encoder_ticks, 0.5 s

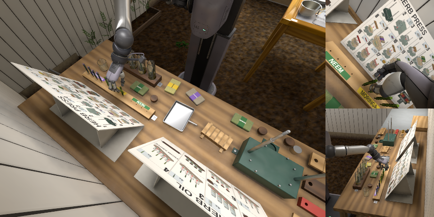R joints 114 36 61 84 81 53 -125, 628 -118 93, 0 0 -100, 100 0 0, 20, tips 13 23 105, 20 56 106, 5 56 106, -8 34 55. Torso joints 659. Base. Camera 863 277 652, -40 -28 -87, -58 82 0
3345,2454,2746,3009,2968,2654,621,20,13,23,105,20,56,106,5,56,106,-8,34,55,659,0,0,2048

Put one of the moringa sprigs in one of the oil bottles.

3342,2455,2744,3011,2963,2649,626,7,13,30,105,20,49,106,5,50,106,-8,34,55,659,0,0,2048
